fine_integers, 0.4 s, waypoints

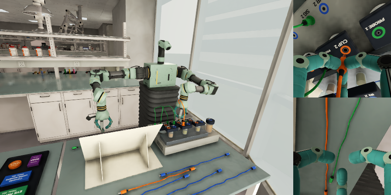R 355 -576 117, 0 2 -100, -97 23 1, 26, tips 0 -21 133, 18 10 132, -18 10 132. L 435 -27 158, 2 -14 -99, 8 99 -14, 8, tips 0 12 132, 9 -5 132, -11 -6 131. Base. Camera 1248 -634 658, -87 36 -33, 37 93 4
35529,-57586,11651,-19489,24530,232,2581,0,-2136,13268,1807,1010,13222,-1798,1014,13221,43513,-2656,15781,1291,31025,-2181,793,0,1238,13168,937,-548,13155,-1106,-615,13133,0,0,0

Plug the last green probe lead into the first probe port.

33960,-63559,7520,-21940,22508,-44,2606,0,-2131,13267,1833,1019,13237,-1822,1026,13236,43512,-2627,15791,1288,31032,-2182,0,0,-224,11894,-1055,391,11446,892,298,11625,-2,2,1
